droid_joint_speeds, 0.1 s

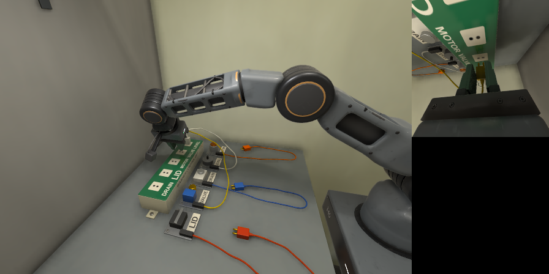R joints -1 53 51 -29 78 97, 665 -82 100, -1 -48 -88, 100 0 -1, 20. Torso joints 412. Base. Camera 403 412 424, 27 -83 -48, -96 -29 -4

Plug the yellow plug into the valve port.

[0.00, 0.05, -0.02, 0.00, 0.03, -0.02, 0.99, 0.000, 0.000, 0.000, 0.00]
